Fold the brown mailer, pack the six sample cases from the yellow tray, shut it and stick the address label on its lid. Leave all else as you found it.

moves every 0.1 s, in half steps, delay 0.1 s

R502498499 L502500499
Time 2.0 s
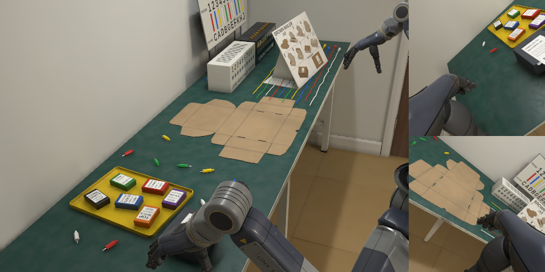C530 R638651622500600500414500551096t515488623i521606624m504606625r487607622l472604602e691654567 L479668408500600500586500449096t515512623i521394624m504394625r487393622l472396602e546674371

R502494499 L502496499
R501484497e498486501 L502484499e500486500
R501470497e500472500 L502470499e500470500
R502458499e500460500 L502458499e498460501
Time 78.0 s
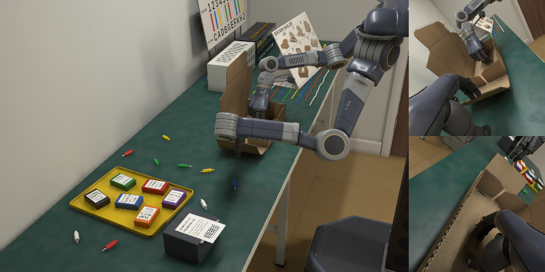C530 R550711637504600507455508411031t515523624i524569625m506570625r490540566l479539560e630660682 L519695561506596526482527405053t515487624i524420625m506418626r490460565l479461559e581664512

L498554496t500502500i500498500m500500499r500500501l500500501
L502540508500500500500m500499500
Ri501514501m500502502 L510528522504502500500
L515516535509504500500t500501500
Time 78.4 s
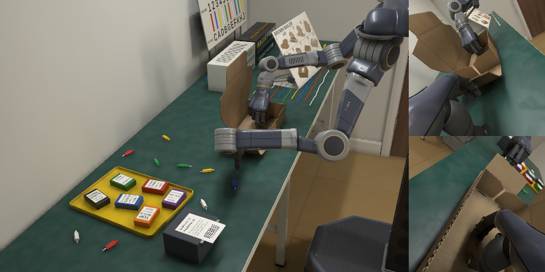C530 R550711637504600507455508411031t515523624i524569625m506570625r490540566l479539560e630660682 L519704562507596526482527405054t515488624i524419625m506419625r490460566l478461560e581665513

L517508543512504498500
L518498545514504497500
L520488544519506497500
L520478544525506495500e503508510
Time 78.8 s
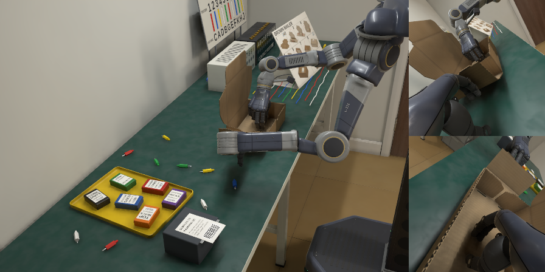C530 R550711637504600507455508411032t515523624i524571625m506570625r490540566l479539560e629660681 L523705571509593535480537409055t515488624i524419625m506418625r490460566l478461560e583668517

Rm499503501 L519470547530504493500
L520472548534504491500
Ri501511502 L520480548536504491500
L519490547532506492500
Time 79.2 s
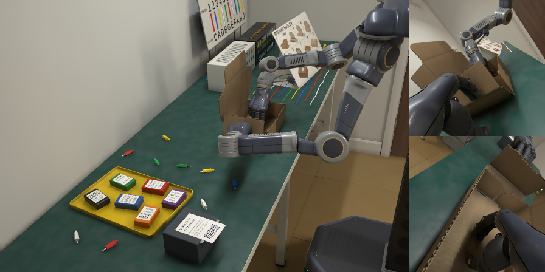C530 R550711637504600507455508411032t515523624i524571625m506570625r490540566l479539560e630661682 L527699582516581556479558421054t515488624i523421625m506418625r490460566l478461560e584670520

Rm500503501 L518500545526508493500i501496500
L517504543519508494500
Ri501510502 L516500541511508496500
L516492541502508499500i500497500
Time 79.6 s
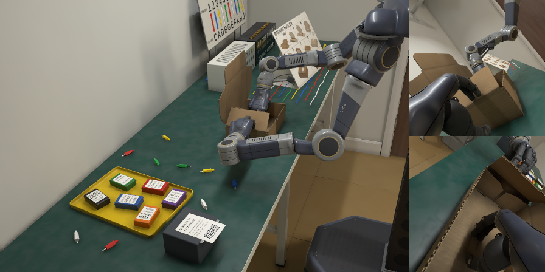C530 R550711637504600506455508411032t515523624i524571626m506570626r490540566l479539560e629661682 L531698592524569568479572434055t515488624i524418625m506418625r490460566l478461560e583672526

Rm501502501 L516488541493510504500
Ri501510501 L516488541485508506500i500500501e493496499
L514490538477506508500i500502500
Rm501500500 L513496532474504510500
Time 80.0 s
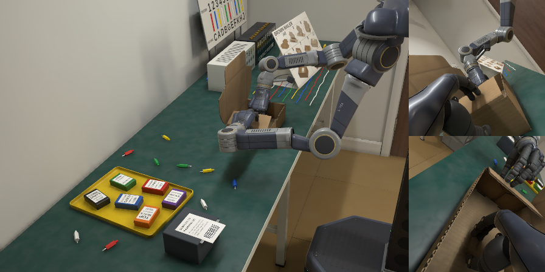C530 R549711637504600506455507411032t515523624i524570626m506571626r490540566l479539560e629661682 L535695602526576559471565429056t515488624i524417626m506418625r490460566l478461560e581671527

L512500526473500513500
L509502516478498510500
Lm500499501
R505518502i500509501
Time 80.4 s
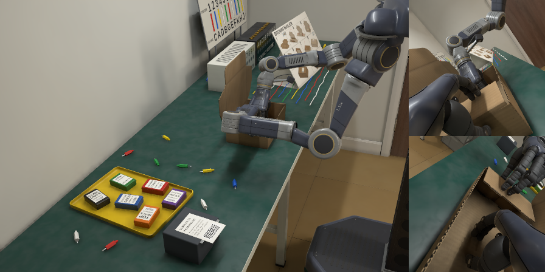C530 R549711637504600506455507411032t515523624i524571626m507571626r490540566l479539560e629661682 L537696605520586547468552421056t515489624i524418625m506418625r490460566l478461560e581671527

Rm499500500
hold
Rm499499500 L499502503495502503500i500505500m500505500
L498506505485502506500
L497508504481500506500i500505500m500506499
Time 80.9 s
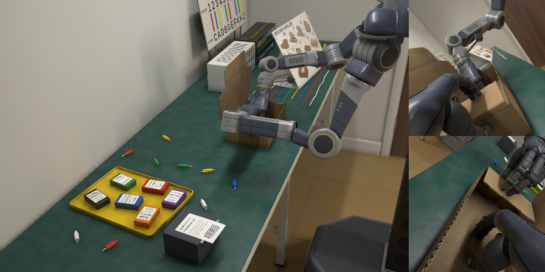C530 R550711637504600506455507411032t515523624i523571625m506571625r490540566l479539560e630661682 L537696605520586546467550420056t515489624i524419625m506418626r490460566l478461560e581671527

L498510501485500506500i500505500m500506499
L497508499489500506500i500505500m500501499
Ri501508502m501500501 L498508496492500502500t500498500i499500500
L500512496497500506500t500492500i499502500m500502500r500500499l501500499
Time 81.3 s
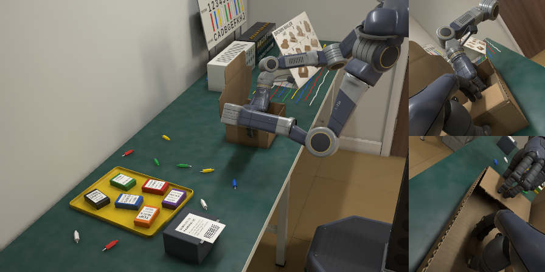C530 R550711637504600506455507411032t515523624i523571625m506570625r490540566l479539560e629661681 L536698605516592536464539415050t515489624i524425625m507423625r490460566l478461560e579670527

L499514494503500514500t500491500i499503500m500504500r500500498l501500498
Ri501508501 L499516494509500520500m500504500
Rm500501500 L499516494512500521500t500495499i500506499m500504499r500500498
L497516495512500518500t500495499i500507499m500504499l500500499
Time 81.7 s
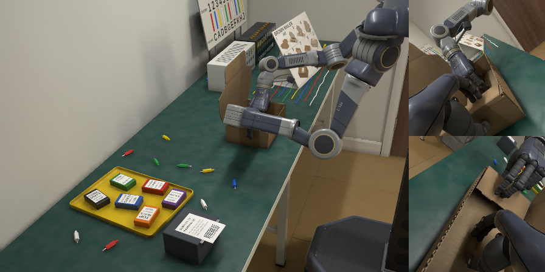C530 R550711637504600506454507411031t515523624i524570626m507569626r490540566l479539560e629661682 L535700603508592538461537416042t515482624i523425626m507425625r490460564l479461558e583672526

Ri501507501 L497512495515500519500i500507499
Rm500501500 L497512495517502518500m500502500
L496512493517502518500i499507499
L494512494514502513500
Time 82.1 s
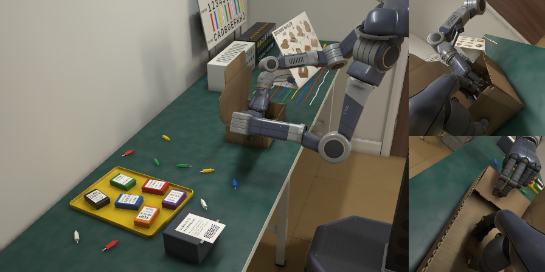C530 R550711637504600506454507411032t515523624i524571625m507570625r490540566l479539560e629661682 L535702603495588548455541421036t515479624i524426625m506429624r490460563l479461557e589675526

L493512492510502506500t500498500i499506499
Ri501506501 L493512492507502501500t500498500m500502500
L493510492505502497500t500497500i499507499r500500499l500500499
Ri501505502 L494510494504500498500t500495499i499510499m500504499
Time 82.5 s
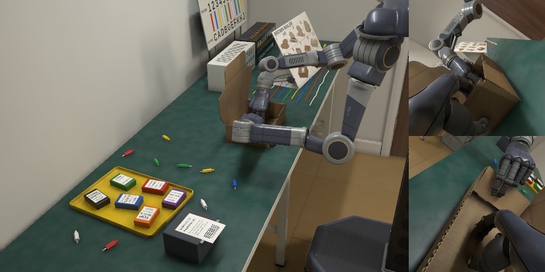C530 R550711637504600506454507411032t515523624i524571625m507570625r490540566l479539560e629661681 L534704602492583556451545426034t515476623i524426625m507429624r490460563l479461557e592676527

L495510496t500494499i499510499m500505499e496496493
Lt500494499i499511499m499506499r500500499
R500500500500500500500i501505501 L500500500500500500500t500493499i499511498m499506499r500500499l500500499
Lt501492499i499511498m500507499
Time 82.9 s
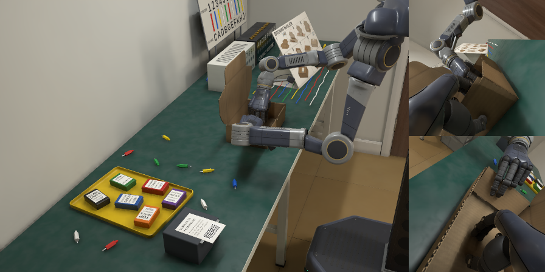C530 R550711637504600506454507411032t515523624i524571626m507570625r490540566l479539560e629660681 L534705602493582557451547427026t515471623i524430626m506431624r490459563l479461556e591675526

L499500498t501490498i499510498m500506499r500500499
Ri500501500 Lt501488497i498511498m500506499r500500499l501499499
R502502499 Lt501487496i498512497m500508497
Ri499500499 Lt501486496i498513497m500509497r500499499
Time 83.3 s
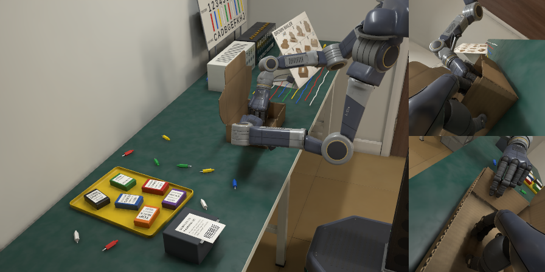C530 R549711637503600506454507411033t515523624i525573626m507570625r490540566l479539560e630661682 L534705602493582557450547427021t515470623i524433626m506434625r490459561l478460555e591676526

Ri499499499 Lt501485495i498513496
R503506501504500498500 L496502497t502484495i498514496m499510497r500500499l500500499
R505512504508498498500i500498500 L492508498t502482494
R506514506508498498500i500498500 L490512499501498502500
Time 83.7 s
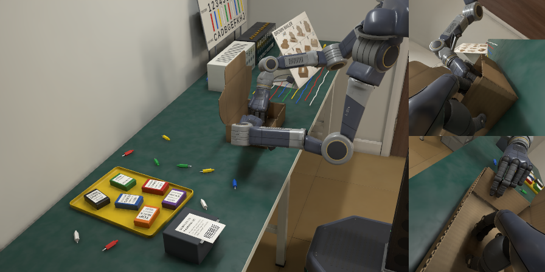C530 R549711637504600506454508411033t515523624i524573625m507570625r490540566l479539560e629661681 L534705602493582557451547427019t515469623i524434626m507436625r490458560l479459555e591676526

Ri500497500 L490518499499496503500t502482494i497515496m499511496r499500499
Ri500496500 L493520499492496502500
Ri500495500 L495522503486494503500t502482493i497516495m499512495r500500498l500500499
L494524506482492505500t502480492i497518494m500514494
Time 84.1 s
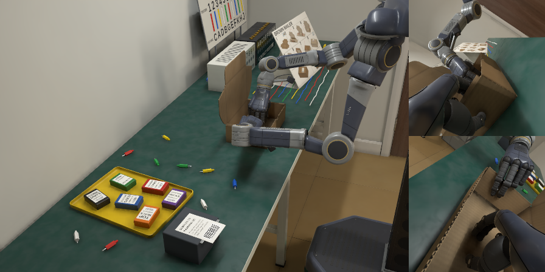C530 R549711637504600508455509411033t515523624i523573625m507570625r490540566l479539560e629660681 L533705601491582556450545426015t516466622i524435626m506436625r490457561l479460554e591675526

Ri501494500 L495526507480490504500t502479492m500513495
Ri501494500 L495526507478490505500t502478492i498515495m500512495r500501499l500499499
Ri501494500 L496528509477490504500t503477491i498512496m499510496
L497530511477490504500t503476490i498513495m499511495r500501499
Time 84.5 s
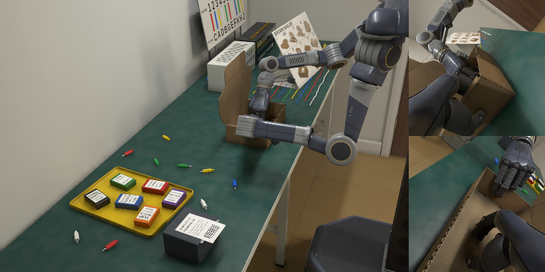C530 R549711637503600508455509411032t515523624i524571626m507570625r490540566l479539560e629660681 L533706601482587545452532418005t516463622i523444624m507443623r490456559l478459553e594677526

Ri500495499 L498532513477490504500t503475489i498514495m499512495r500501499
L497532511482494501500t504474488i498515494m499513494r500501499
Lm498513494r500501499
Ri500498500 L496532509494500497500t504472487l500500499
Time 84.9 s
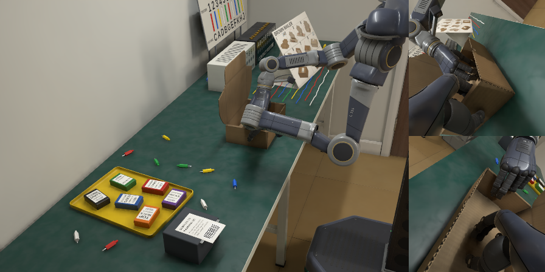C530 R550711637504600509455509411031t515523624i524568625m506570625r490540566l479539560e629660681 L533706602474591532456519412004t515462622i524445624m508443623r490457557l478459552e595677527

Ri500499500m500499500 Lt504471486i496515493m498513493
hold
Ri500500501 L495528507496500489500t504470485i495515493m499514493
L496522505497502474500
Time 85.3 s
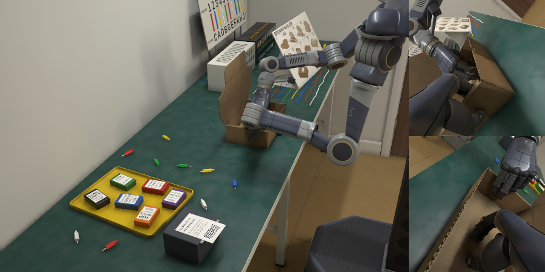C530 R550711637504600509455509411030t515523624i524568625m506570625r490540566l479539560e629660681 L533706602474592531456517412003t515463622i525445624m507444623r490457556l478459551e595677527

L493514504497502465500
Ri500501500 L492508502497502461500
R502502508 L493504499497502461500
R504484507i500502500 L493498499498502460500
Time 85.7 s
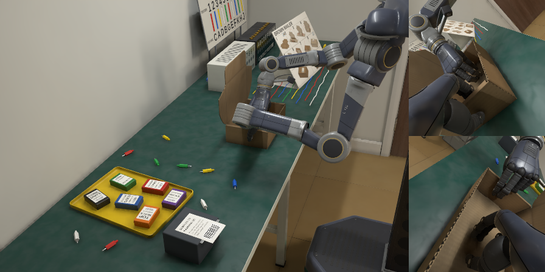C530 R550711637504600508455509411030t515523624i524568625m506570625r490540566l479539560e629660681 L534706602492595530458524412004t514464623i521446624m507445624r490457556l478459551e587674526

R504456503 L495498498498500467500
R504430498 Lt506467483r500500499
R506414499500500500500e489472522
R510406506496500502500e493470524
